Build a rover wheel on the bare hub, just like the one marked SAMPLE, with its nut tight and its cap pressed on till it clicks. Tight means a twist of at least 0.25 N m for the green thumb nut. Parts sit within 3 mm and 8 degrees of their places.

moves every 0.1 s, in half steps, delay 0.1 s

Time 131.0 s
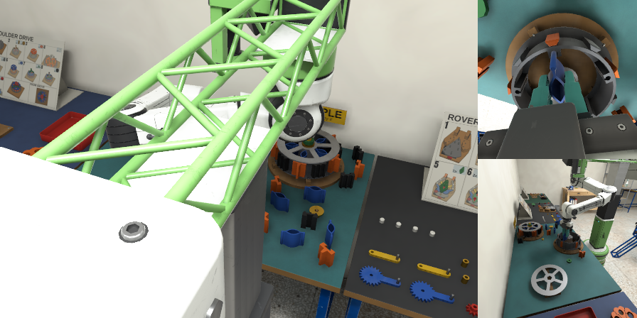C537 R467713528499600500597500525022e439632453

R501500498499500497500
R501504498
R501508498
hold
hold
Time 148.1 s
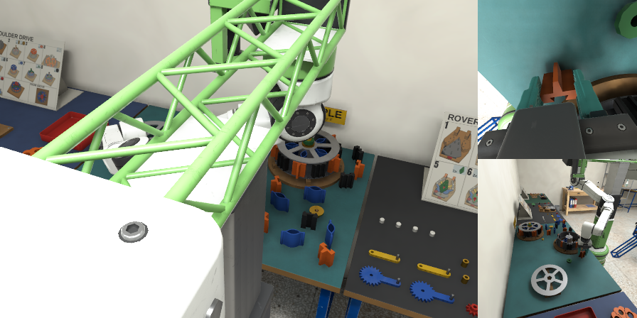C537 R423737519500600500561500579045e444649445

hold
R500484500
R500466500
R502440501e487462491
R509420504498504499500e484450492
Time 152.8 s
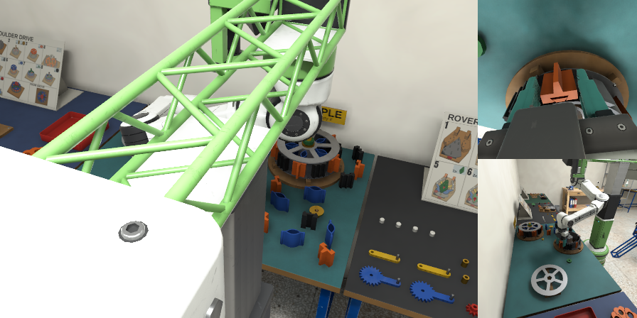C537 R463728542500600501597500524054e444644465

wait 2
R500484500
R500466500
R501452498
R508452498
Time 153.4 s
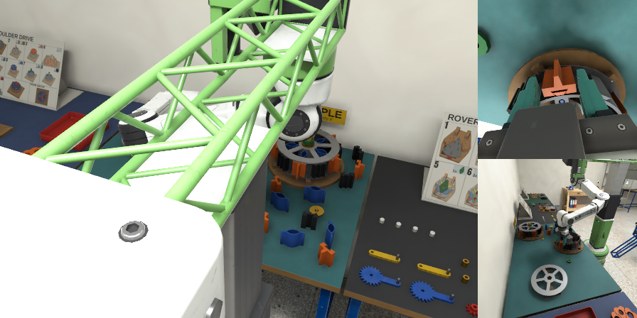C537 R463722541500600501597500524054e443642464

R527466499
R552484498500502500505e499492512
R583498495500506500500e505500522
R607500494500508500500e510506535
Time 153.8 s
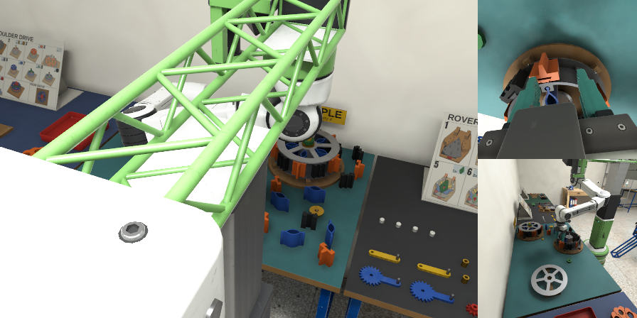C537 R474718541500600501598500522054e443640466

R623500492500508500500e515512546
R628500491498508499500e521516555
R628500491498508499500e527520561
R630500492500508500500e534524568
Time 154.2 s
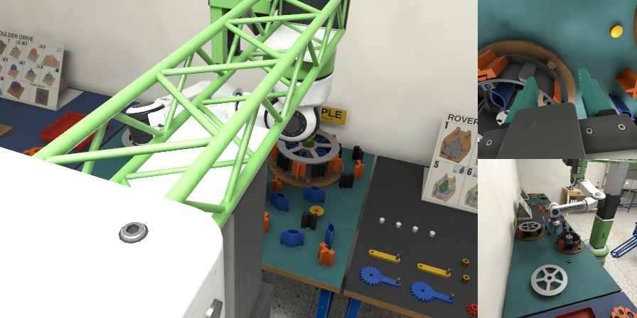C537 R497718539500600500599500517059e446642474

R630500492500508500500e541524575
R630498492500508500500e548524580
R627498493500508500500e558526582
R628500491500508500500e567526583
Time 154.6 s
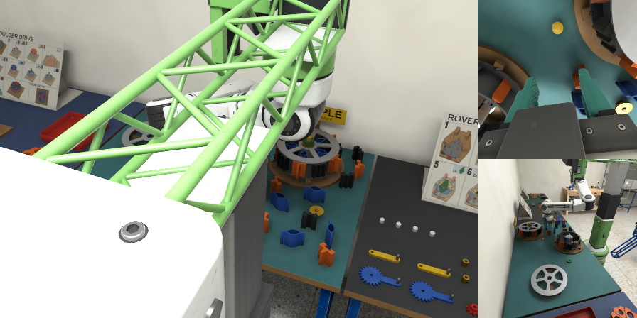C537 R527718537500600500599500511059e458648494

R630500492500508500500e576524584
R630500492498508499500e586526581
R629498494498508499500e593524576
R627498493500508500500e600520571
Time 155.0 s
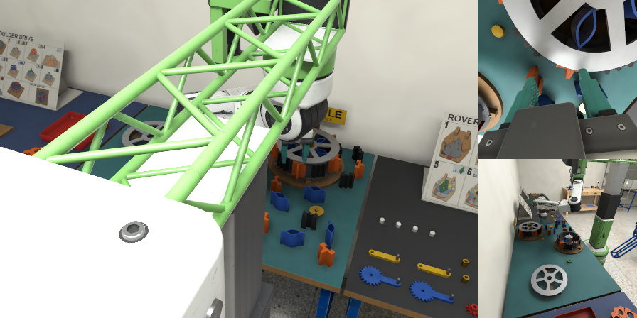C537 R555718536500600500600500505059e476653511

R628500491501508498500e606516565
R628500491501508498500
R623502492500508500500
R610506494500506500500
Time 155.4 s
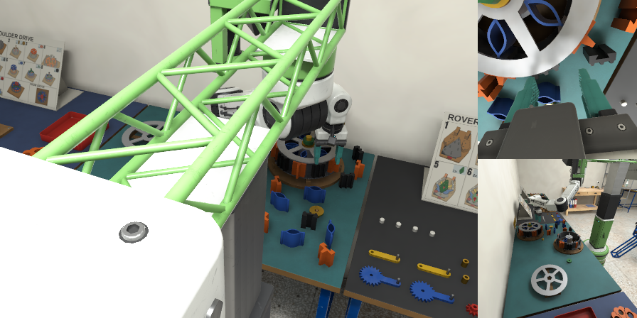C537 R582718534500600500600500499059e500656524

R583522495501504498500
R554536498501504498500e552512508
R527538499
R510528499
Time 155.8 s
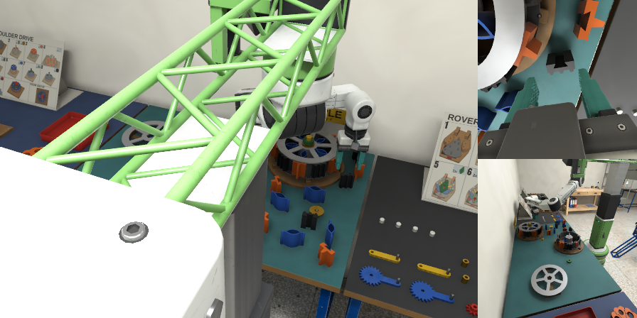C537 R595724533499600500600501496059e513659526

R501514498
R500504500
hold
hold
R500508500
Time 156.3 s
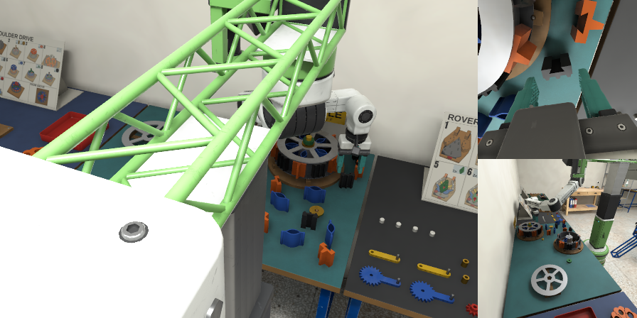C537 R595726533500600500600500496059e513660526

R500520500
R499536497
R499544497
R500538500
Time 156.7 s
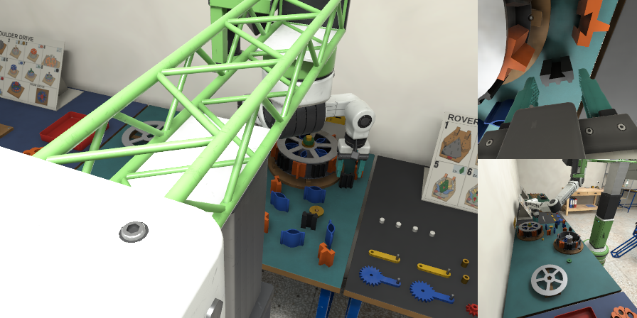C537 R595733533500600500600500496059e513663524

R500526500500500500474
R500514500
hold
hold
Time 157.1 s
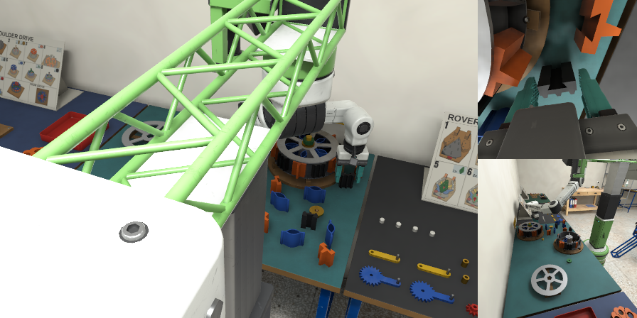C537 R595737533500600500600500496052e514665523

hold
hold
hold
hold
R500482500
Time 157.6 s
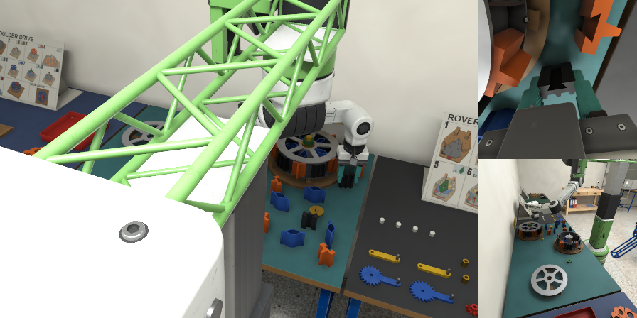C537 R595737533500600500600500496045e514665523

R500462500e494478513
R494432498
R484410495500504500500
R461398491500508500500
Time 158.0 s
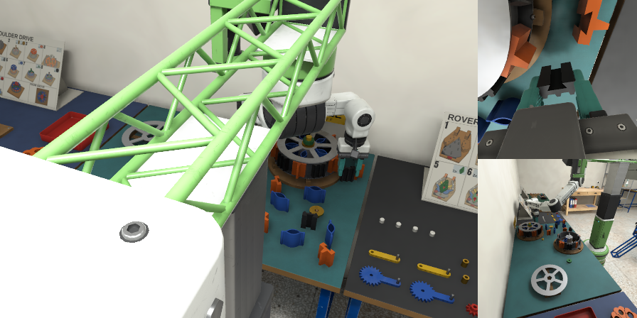C537 R593724533500600500600500495045e511659526

R433398485500512500500e432448505
R402404478500518500500e405444492
R380418471499522502500e383448473
R371446467499524502500e376460452
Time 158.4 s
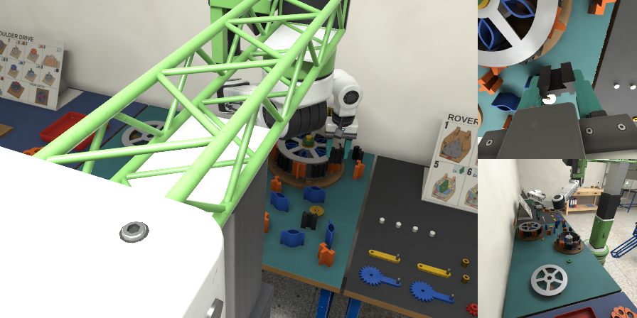C537 R574704528501600501599500483045e492649524

R371474467499524502500e377468433
R368492468499524502500e379474415
R368498468499526502500e380470402
R368500468497526501500e385464388
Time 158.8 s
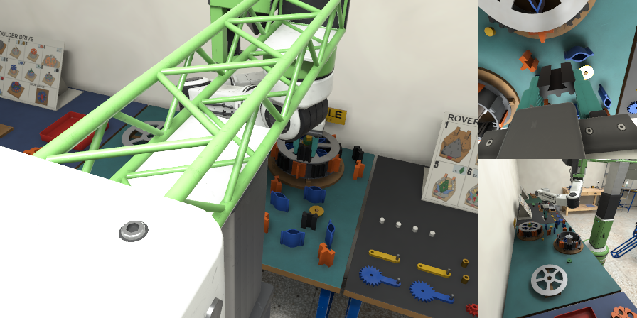C537 R547701522500600501594500466045e465642507

R370500469497524501500
R370500469499524502500
R370500469500524500500
R370500469500524500500
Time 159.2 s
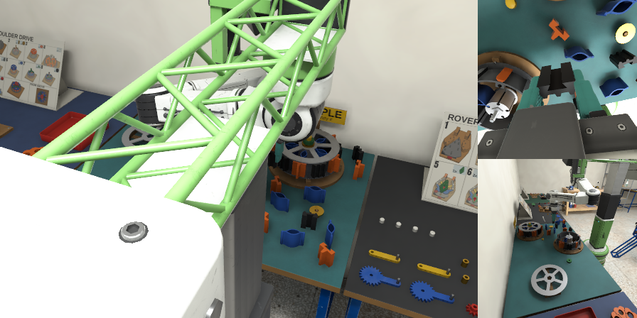C537 R519701516500600500586500449045e445634479

R370500469500524500500
R371500467499524502500e468444364
R370498469499524502500e481444372
R371498470499524502500e492452382
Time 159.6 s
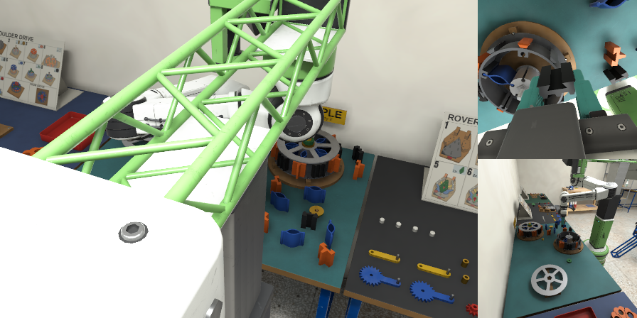C537 R495701510500600500577500437045e439626456

R371500470502524501500e504464392
R370508469502526501500e509472403
R372518468500526500500
R380536471499522502500
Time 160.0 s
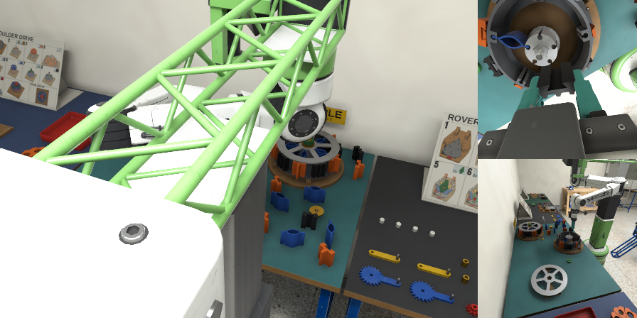C537 R464703503501600500563500422045e439617429

R394552475501520503500
R424550481502516501500
R453536488500510500500
R479518496
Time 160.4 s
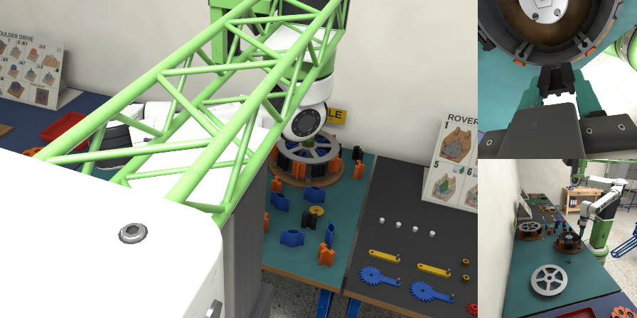C537 R447712498500600500554500416045e441622422

hold
hold
hold
R500504500500502500500
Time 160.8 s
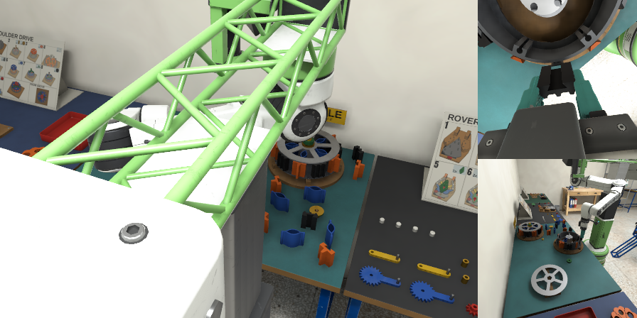C537 R446713498500600500554500416045e441622423

R500508500
R501512498
R501510498
R500506500
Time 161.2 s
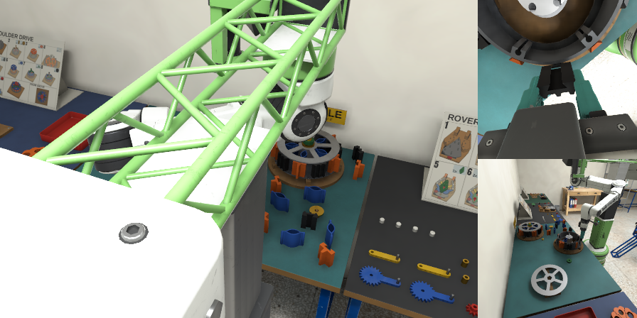C537 R446715498500600500553500415045e441623423

hold
hold
hold
R500508500
R500520500
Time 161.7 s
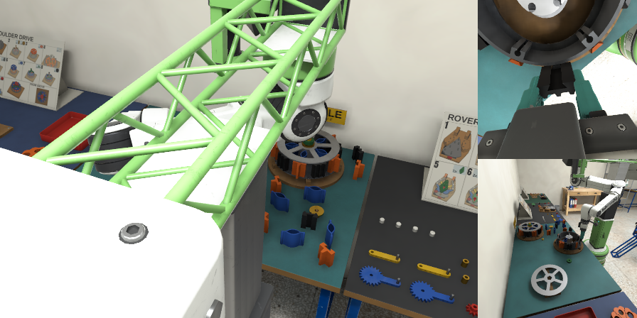C537 R446716498500600500553500415045e441624423

R500532500
R500540500e501520510
R500542500
R500538500
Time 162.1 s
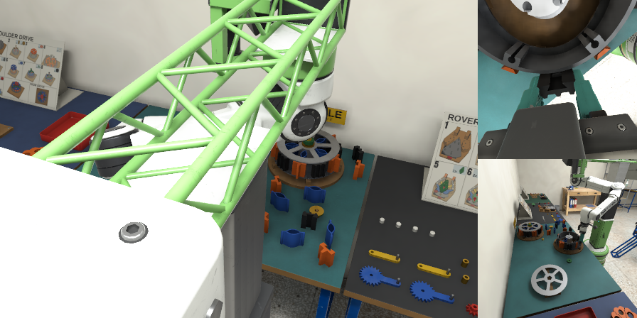C537 R446724498500600500553500415045e441628425

R502530501
R500518500
R501508498
hold
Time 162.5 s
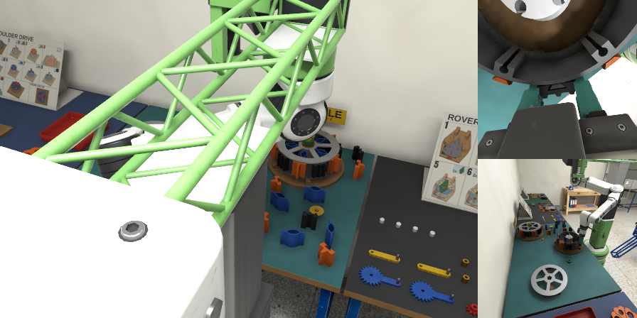C537 R446728498500600500553500415045e441631425

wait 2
R500502500500502500510
R500502500500502500509
R500502500500500500500
hold
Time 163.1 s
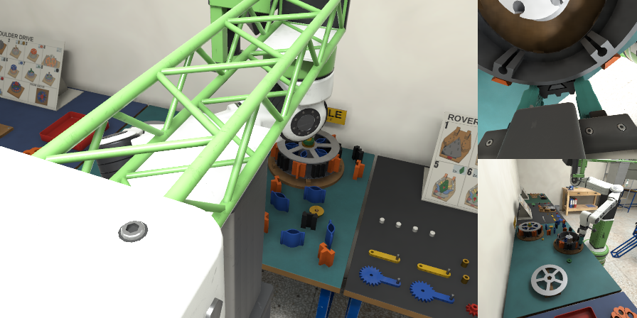C537 R446729498500600500553500415054e441632425

hold
R500498500
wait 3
R500482500
R500462500
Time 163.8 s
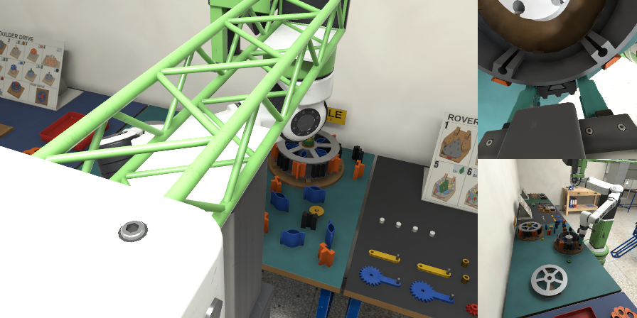C537 R446728498500600500553500415054e441631425

R502436501
R509422501500502500500
R528430504500506500500
R555454508498512499484e493466510
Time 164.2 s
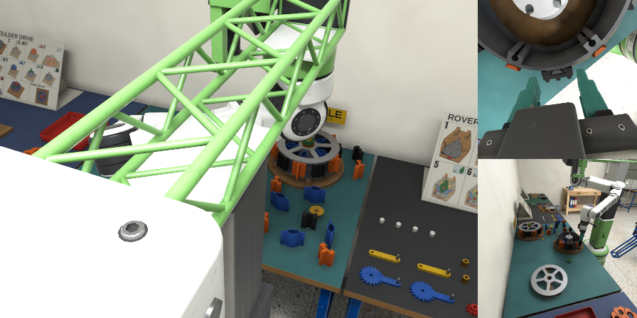C537 R448715499500600500552500414054e441622423

R588478512498518499500e492486531
R612494516500522500500e491502547
R624500520500526500500e490512563
R628500520500526500500e489518574
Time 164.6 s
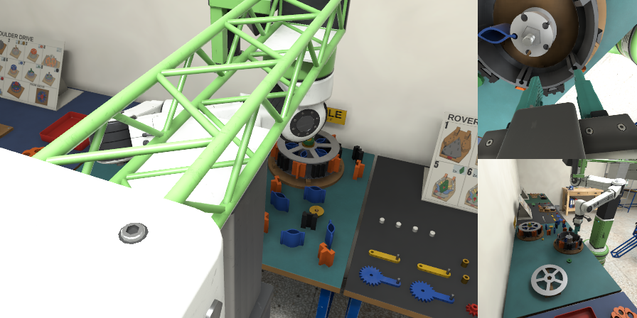C537 R467711501500600500540500408038e439621432

R631500520501526498500e494522589
R633500521499528497500e500534605
R631498520498528499500e507538620
R631498520500526500500
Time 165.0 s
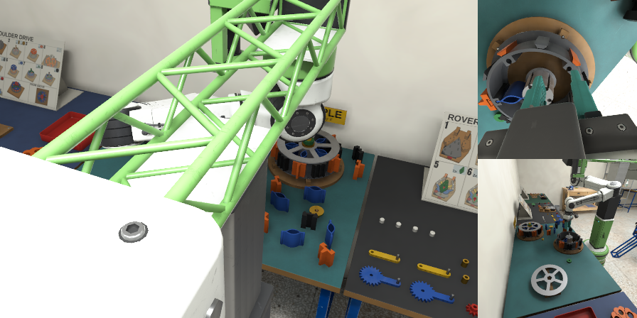C537 R495711506500600500520500402038e439628454

R631500520500526500500
R631500520500528500500
R631500520500528500500
R628504520500526500500
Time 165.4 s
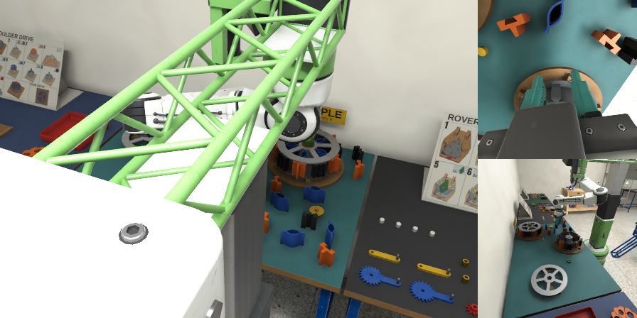C537 R523710510500600500501500400038e449638485

R628520520500526500500
R628536520501526498500
R620556517501524498500
R605564515500522500500
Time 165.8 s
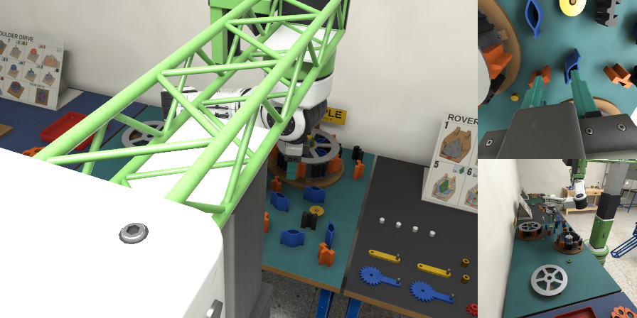C537 R550716514500600500482500402038e471649509

R577554510500516500500
R546536507501510498500
R519518503
hold
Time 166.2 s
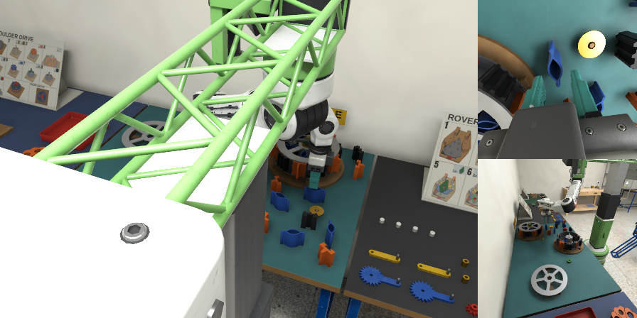C537 R564726515500600500472500404038e483655515

hold
hold
R500508500
R501520498
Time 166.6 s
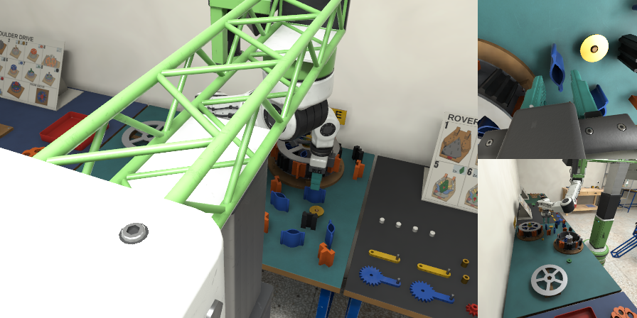C537 R564727515500600500472500404038e483656515

R501534498
R500544500
R500540500
R501526498500500500473
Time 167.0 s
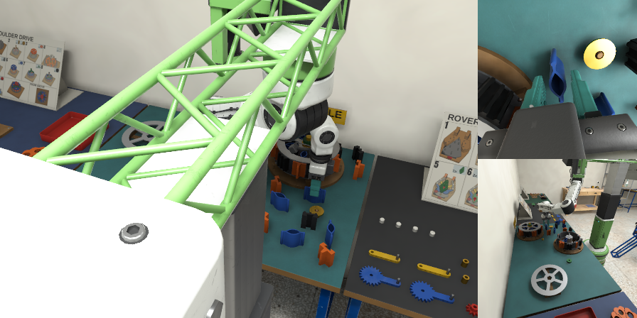C537 R565735515500600500472500404038e484660513

R498512499
R500504500
hold
R500500500
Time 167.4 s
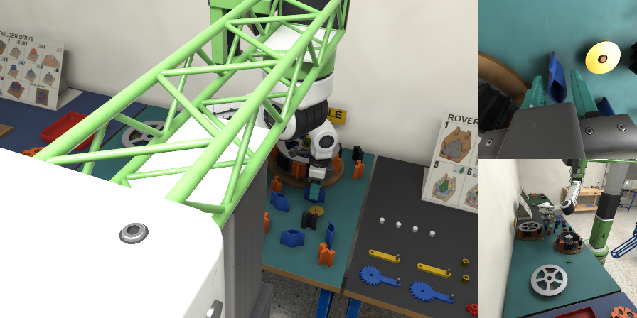C537 R565737515500600500472500404030e484660513

R500500500
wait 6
R501502498
hold
hold
R500488500
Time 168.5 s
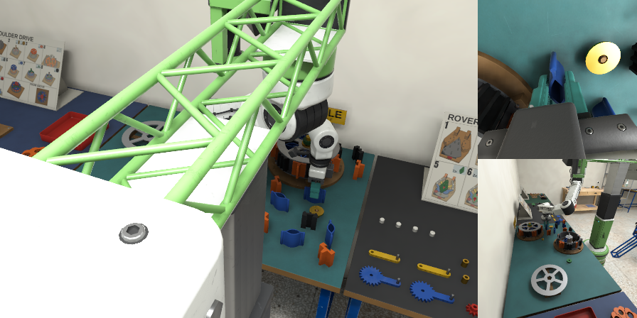C537 R565737515500600500472500404022e484660513

R498470499
R496440499
R490418501500498500500
R470408502500492500500
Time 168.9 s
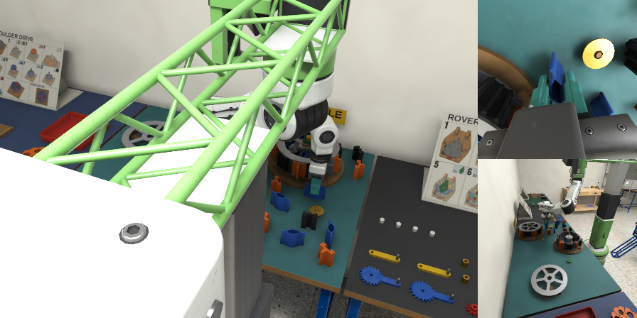C537 R564728515500600500472500404022e482655514

R446410502500484500500
R417428505500474500500
R395450507499468502500
R383474506499466502500
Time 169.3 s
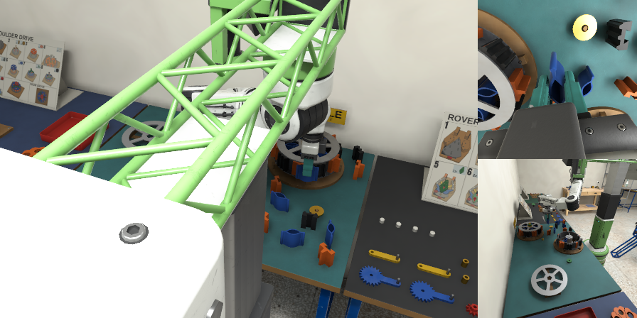C537 R551711516501600501486501401022e466646505

R379490506500464500500
R377500508500464500500e419466387
R376502506499464502500
R377500508499464502500
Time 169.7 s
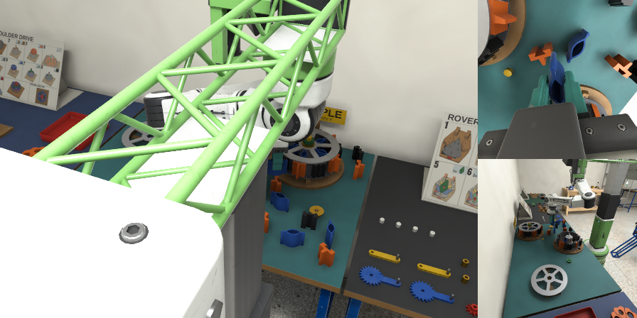C537 R525709518500600500512500401022e448639482

R377500508500462500500
R377498508500462500500
R379500509500464500500
R395504507502470501500
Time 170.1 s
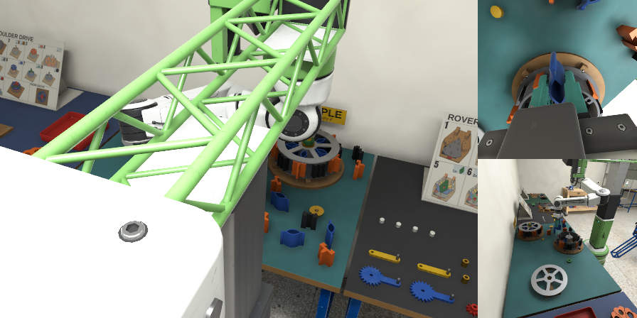C537 R499709520500600500538500408022e441635460

R416510504502476501500
R445514504499484502500
R469518503499490502500
R490514501
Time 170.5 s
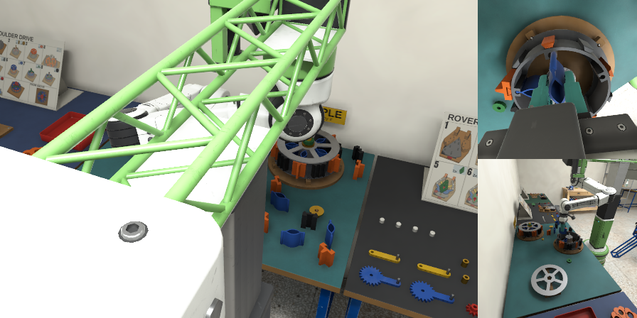C537 R483712521500600500552500415022e440635453

R498504499
hold
hold
R500506500501498498500
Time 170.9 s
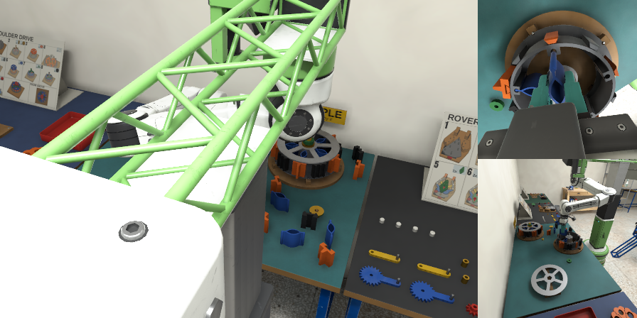C537 R483713521500600500553500415022e440635453

R502510501
R500512500498498499500
R500510500
R501506498
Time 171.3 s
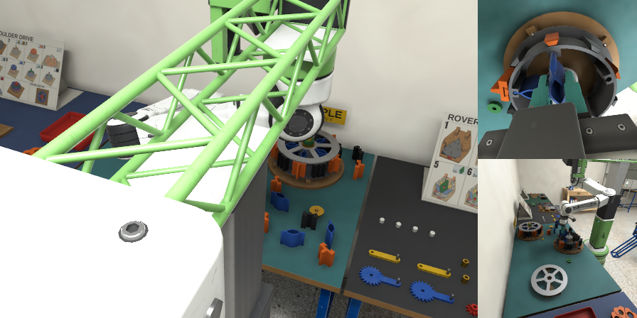C537 R483715521500600499554499416022e440637453

R501502498
hold
hold
R500508500
R500520500
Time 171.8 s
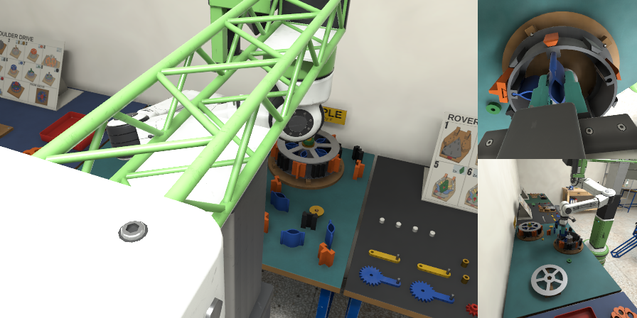C537 R483716521500600500554499416022e441637453

R502532501
R502540501
R500542500
R500538500e505516503
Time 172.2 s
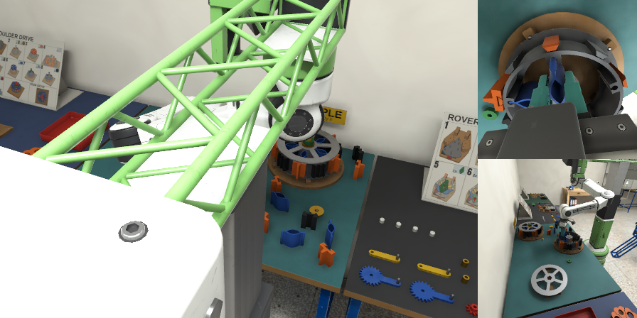C537 R483723521501600499554499416022e442642453

R500528500e503512502
R501518498e502508501
R500510500
hold
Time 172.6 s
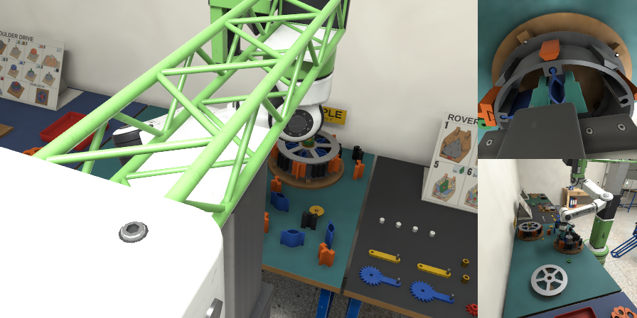C537 R483728521500600500554499416022e442644454

hold
R500502500
R500502500502500501510
hold
hold
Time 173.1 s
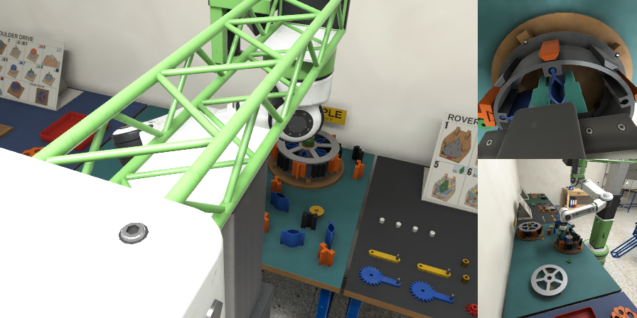C537 R483728521500600500554500416026e442644453

hold
R500498500
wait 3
R500484500
R500466500
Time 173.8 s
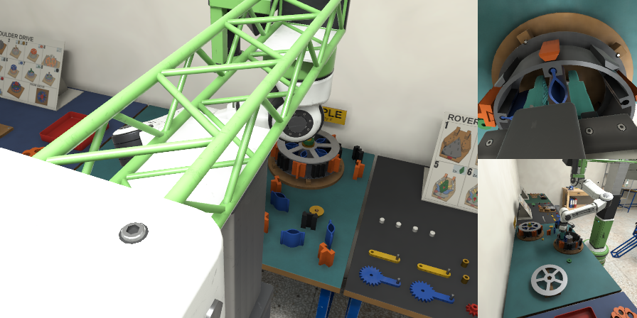C537 R483728521500600500554500416032e442643453

R500438500
R506420502
R523422508
R546440518499504497527
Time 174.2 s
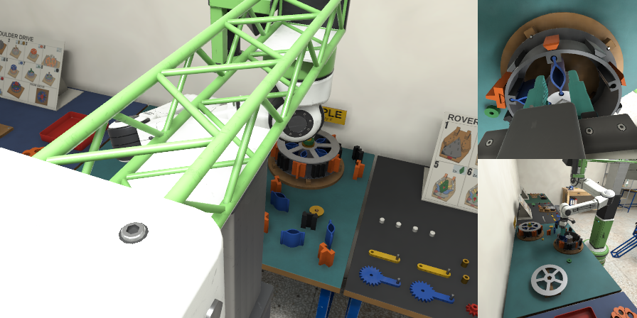C537 R484715521500600500554500416032e440636454

R574466530499506497500
R597488538499506497500e516512588
R613498543501508496500e530522604
R617500544502508497500e538520609
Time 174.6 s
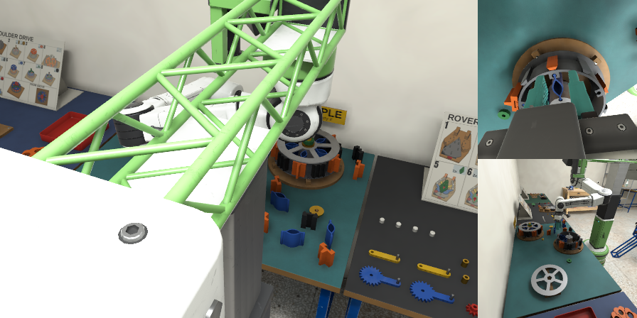C537 R498709527502600500552499414032e442636466

R619500545502508497500
R618500547502508497500
R618500547501508496500
R621500546502508497500
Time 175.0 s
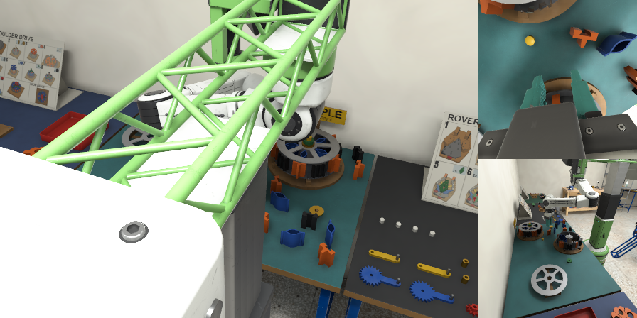C537 R526709537504600501546499411047e456642495

R619500545502508497500
R619498545503508495500
R618498547503508495500e587504582
R618500547502510497500
